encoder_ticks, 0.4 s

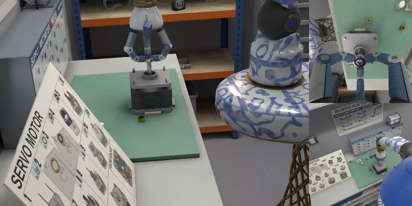R joints -24 6 -26 122 4 52 27, 409 1 148, 0 0 -100, 86 -51 0, 26, tips 0 -22 132, 17 9 132, -18 10 132. Torso joints 536. Base. Camera 451 1180 583, -4 -90 -43, -100 7 -5
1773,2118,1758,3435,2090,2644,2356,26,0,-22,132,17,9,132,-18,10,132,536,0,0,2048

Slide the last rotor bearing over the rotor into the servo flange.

1779,2128,1758,3443,2104,2626,2341,11,0,-17,129,9,6,127,-10,5,127,536,0,0,2048
